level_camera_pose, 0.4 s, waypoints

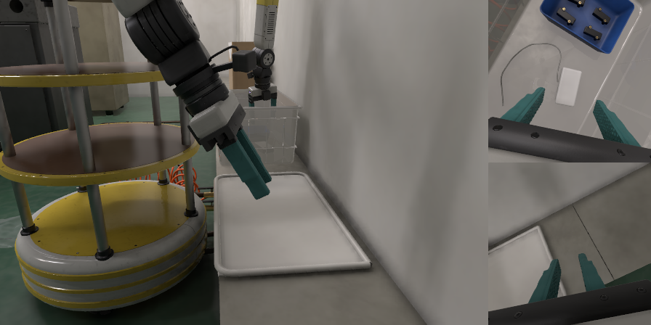R 24 203 476, 50 86 0, -14 8 -99, 32. L 78 297 1398, 3 97 23, 93 -11 35, 84. Camera 450, 0 33 94, 100 1 0
R506551369550586500486508401032 L520574600503597523593489535084

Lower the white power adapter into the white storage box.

R506551369551586500486508401032 L515547599502597523593489535084
